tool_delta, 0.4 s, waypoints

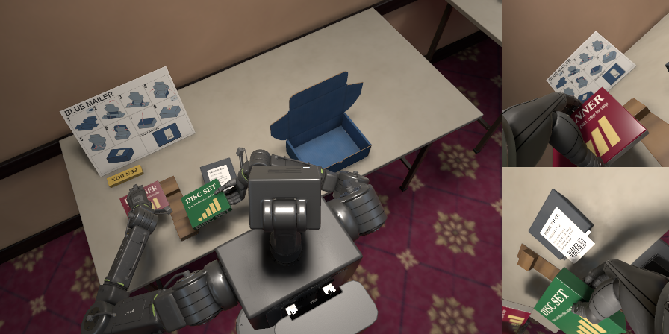R -211 1196 582, -93 21 -31, 20 98 7, 18, tips 14 22 105, 20 52 105, 4 52 105, -9 52 102, -23 52 92. L -465 1206 571, -13 96 25, 44 28 -86, 81, tips 13 14 102, 18 -94 102, 3 -93 104, -10 -93 101, -24 -86 87. Base. Camera 2112, -8 87 49, 100 9 0

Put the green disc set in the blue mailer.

R499500500500500500485t501536482i497479491m499492497r500496499l501498500 L501501498500500500499t497487502i500514504m501511501r501507502l500500500 B500500500
